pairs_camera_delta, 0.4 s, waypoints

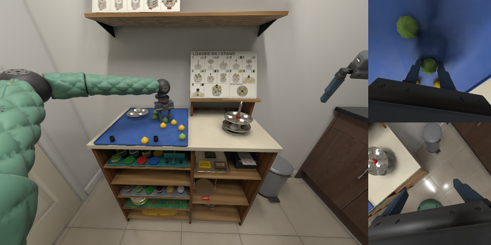R 469 -60 337, 16 67 72, 88 23 -41, 110. L -122 -20 796, 0 87 50, 92 -19 33, 41. Base. Camera 397, 0 -87 -49

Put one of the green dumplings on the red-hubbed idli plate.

R: position x=+0 y=+0 z=+0 | L: position x=-1 y=+0 z=+0 rotation rx=-0.1 ry=+0.0 rz=+0.1 grip=-6 | base forward=+0 left=+0 turn_left=+0.0
